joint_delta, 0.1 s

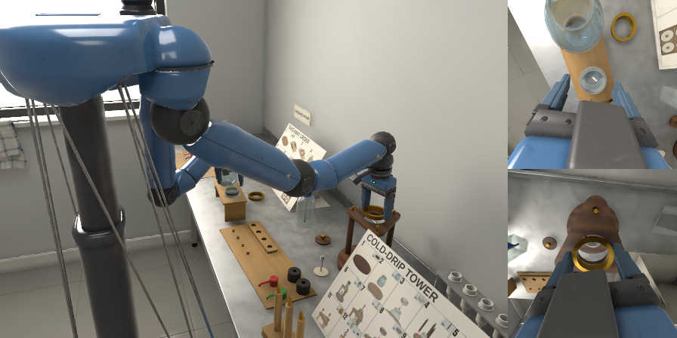R joints -15 50 53 0 -97 0, 696 -48 225, 8 2 -100, 27 -96 0, 75. L joints 34 -10 126 -8 -98 23, 345 436 154, 17 29 -94, 87 -50 0, 80. Torso joints 738. Base. Camera -8 -949 824, 28 87 -40, 95 -31 1

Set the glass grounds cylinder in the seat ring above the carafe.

R500502476500522500490 L492495471496536512500 B500500500
